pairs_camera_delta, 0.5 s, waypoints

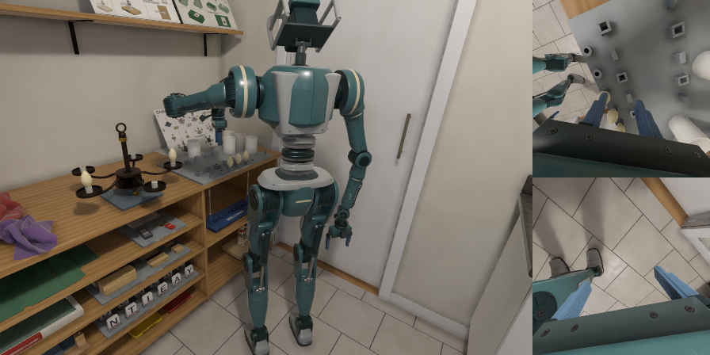R 380 364 1541, -4 91 41, 95 -8 29, 110. L -253 -190 1528, -4 92 40, -35 -39 85, 47. Base. Camera 1421, 5 -91 -41

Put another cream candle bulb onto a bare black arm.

R: position x=+1 y=+0 z=+0 | L: position x=+101 y=+44 z=+56 rotation rx=+1.1 ry=-21.4 rz=-9.6 | base forward=+0 left=+0 turn_left=+0.0
